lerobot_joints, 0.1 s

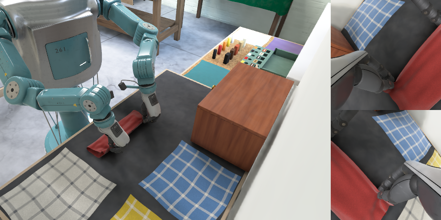R joints 75 11 -41 58 40 -90 12, 645 -145 33, -34 -10 -94, 90 26 -35, 0, tips 16 39 125, 22 50 125, 8 48 126. L joints 88 7 -76 59 60 -83 50, 618 36 33, -36 1 -93, -93 1 36, 0, tips 15 -40 125, 23 -50 126, 8 -49 126. Torso joints 216. Base. Camera 1104 -426 687, -48 57 -67, 73 68 6
{"right_j1.pos": 74.8, "right_j2.pos": 10.9, "right_j3.pos": -41.5, "right_j4.pos": 58.3, "right_j5.pos": 39.5, "right_j6.pos": -90.4, "right_j7.pos": 11.8, "right_grip.pos": 0, "right_thumb_x.pos": 15.7, "right_thumb_y.pos": 39.4, "right_thumb_z.pos": 124.8, "right_index_x.pos": 21.6, "right_index_y.pos": 49.8, "right_index_z.pos": 125.4, "right_middle_x.pos": 7.7, "right_middle_y.pos": 47.6, "right_middle_z.pos": 125.5, "left_j1.pos": 88.2, "left_j2.pos": 6.5, "left_j3.pos": -76.1, "left_j4.pos": 58.7, "left_j5.pos": 59.7, "left_j6.pos": -82.8, "left_j7.pos": 49.9, "left_grip.pos": 0, "left_thumb_x.pos": 15.2, "left_thumb_y.pos": -40.3, "left_thumb_z.pos": 125.0, "left_index_x.pos": 22.6, "left_index_y.pos": -50.1, "left_index_z.pos": 125.6, "left_middle_x.pos": 7.5, "left_middle_y.pos": -48.9, "left_middle_z.pos": 126.4, "t1.pos": 215.7, "forward.pos": 0.0, "left.pos": 0.0, "turn_left.pos": 0.0}

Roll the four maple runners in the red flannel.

{"right_j1.pos": 75.4, "right_j2.pos": 10.1, "right_j3.pos": -41.7, "right_j4.pos": 55.7, "right_j5.pos": 39.5, "right_j6.pos": -89.8, "right_j7.pos": 11.0, "right_grip.pos": 0, "right_thumb_x.pos": 18.0, "right_thumb_y.pos": 67.5, "right_thumb_z.pos": 111.8, "right_index_x.pos": 18.8, "right_index_y.pos": 31.7, "right_index_z.pos": 116.6, "right_middle_x.pos": 4.7, "right_middle_y.pos": 37.7, "right_middle_z.pos": 119.8, "left_j1.pos": 88.2, "left_j2.pos": 5.4, "left_j3.pos": -76.0, "left_j4.pos": 55.8, "left_j5.pos": 60.1, "left_j6.pos": -82.2, "left_j7.pos": 48.4, "left_grip.pos": 0, "left_thumb_x.pos": 18.4, "left_thumb_y.pos": -69.3, "left_thumb_z.pos": 111.5, "left_index_x.pos": 19.1, "left_index_y.pos": -32.8, "left_index_z.pos": 117.4, "left_middle_x.pos": 4.9, "left_middle_y.pos": -38.3, "left_middle_z.pos": 120.4, "t1.pos": 215.7, "forward.pos": 0.1, "left.pos": 0.0, "turn_left.pos": 0.0}
